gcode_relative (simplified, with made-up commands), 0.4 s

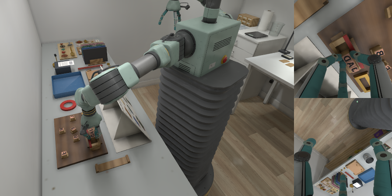R 409 -193 1214, 0 0 -100, 0 100 0, 142, tips 0 -82 147, 71 41 147, -71 41 147. L 183 562 855, -4 -2 -100, 32 95 -3, 14, tips 0 28 146, 7 -5 147, -7 -5 147. Base. Camera -450 821 1591, 58 -55 -61, -67 -74 4

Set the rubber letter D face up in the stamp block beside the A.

T2 G91 G1 X0.0 Y0.0 Z0.0 A0.0 B0.0 C0.0 S30.7
T2 M100 (thumb) 0.0 28.4 4.4
T2 M100 (index) 13.2 -11.9 4.7
T2 M100 (middle) -13.9 -12.6 4.8
